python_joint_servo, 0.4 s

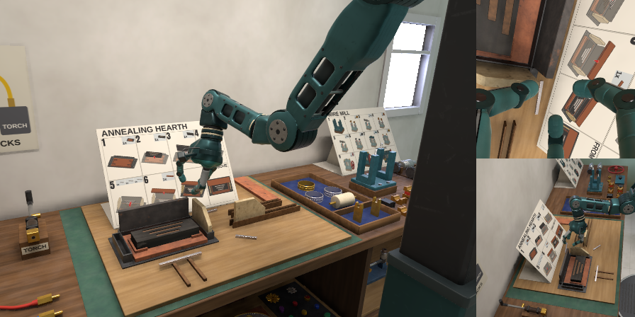R joints -11 26 76 21 -113 24, 550 145 946, 42 17 -89, 90 -24 37, 45, tips 0 -31 152, 27 15 152, -27 15 152. Torso joints 813. Base. Camera -322 524 1320, 82 -49 -30, -51 -86 3
arm.servo_j([-0.201, 0.461, 1.325, 0.363, -1.972, 0.427])
arm.gripper.move(0.045)
arm.move_thumb(0.000, -0.031, 0.152)
arm.move_index(0.027, 0.015, 0.152)
arm.move_middle(-0.027, 0.015, 0.152)
torso.move(0.813)
base.move(0.000, 0.000, 0.000)

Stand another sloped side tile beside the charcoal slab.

arm.servo_j([-0.085, 0.363, 1.514, 0.637, -1.971, 0.921])
arm.move_thumb(0.000, -0.030, 0.152)
arm.move_index(0.026, 0.015, 0.152)
